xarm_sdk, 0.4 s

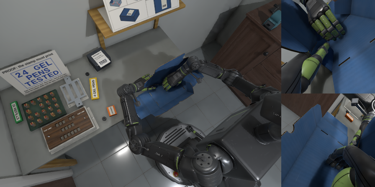R 437 -44 757, 1 0 -100, 14 99 0, 60, tips 15 8 124, 21 84 125, 4 84 125, -13 85 122, -28 87 109. L 538 98 728, 8 -30 -95, 3 95 -30, 32, tips 59 -103 74, 28 -145 92, 4 -154 102, -18 -144 98, -40 -123 85. Base. Camera 223 429 1668, 29 -28 -91, -59 -81 6
right.set_servo_cartesian([436.9, -44.5, 757.2, 179.9, 0.5, 172.0])
right.set_gripper_position(535)
right.move_thumb(15.4, 8.3, 124.5)
right.move_index(21.1, 83.7, 125.2)
right.move_middle(4.2, 83.7, 124.9)
right.move_ring(-12.6, 84.9, 121.6)
right.move_little(-27.7, 87.1, 109.1)
left.set_servo_cartesian([537.8, 98.0, 727.6, -162.6, 4.8, 179.7])
left.set_gripper_position(281)
left.move_thumb(59.0, -102.7, 74.2)
left.move_index(27.6, -145.3, 92.0)
left.move_middle(3.9, -153.6, 101.6)
left.move_ring(-18.0, -144.4, 97.7)
left.move_little(-40.1, -122.6, 85.0)
base.move(0.0, 0.0, 0.0)

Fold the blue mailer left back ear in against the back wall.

right.set_servo_cartesian([435.7, -47.2, 744.2, 180.7, 0.1, 171.9])
right.set_gripper_position(545)
right.move_thumb(14.4, 11.9, 124.5)
right.move_index(21.1, 89.5, 125.2)
right.move_middle(3.3, 87.3, 126.0)
right.move_ring(-12.7, 85.4, 121.6)
left.set_servo_cartesian([537.2, 121.8, 731.7, -164.7, 5.4, 180.2])
left.set_gripper_position(257)
left.move_thumb(51.5, -105.1, 74.2)
left.move_index(27.4, -144.5, 94.2)
left.move_middle(3.9, -153.8, 101.5)
left.move_ring(-18.1, -144.6, 97.6)
left.move_little(-39.9, -121.8, 85.6)
base.move(-0.1, -0.1, -0.1)
